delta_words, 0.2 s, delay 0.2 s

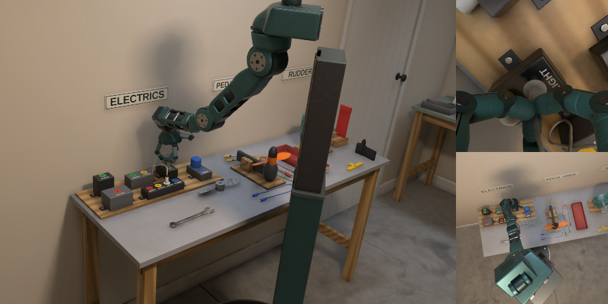R -179 891 1846, 0 100 1, -44 0 -90, 2, tips 0 -6 135, 10 6 138, -10 5 138. Base. Camera 1773, 4 41 91, 100 -9 0

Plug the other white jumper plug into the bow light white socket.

R right 3 down 17 tipaway 0 close 2t500507495i483490486m516491486 B500500500
